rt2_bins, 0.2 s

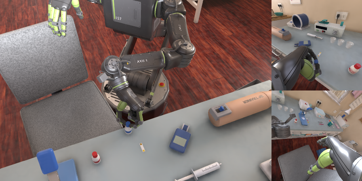R 492 -19 273, 0 0 -100, 100 0 0, 96, tips 15 -12 123, 21 106 124, 4 106 125, -13 107 122, -28 104 102. L 668 277 42, 61 7 -79, 5 -100 -5, 3, tips 18 -33 106, 19 -59 108, 7 -44 66, -10 -42 59, -22 -41 54. Camera 1031 474 720, -59 -27 -76, -41 91 -1

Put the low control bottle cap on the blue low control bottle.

0 128 128 128 128 128 128 0 128 128 128 128 128 128 128 128 128 128 128 128 128 128 128 129 127 128 128 128 87 253 128 128 128 128 128 128 128 128 128 128 128 128 128 128 128
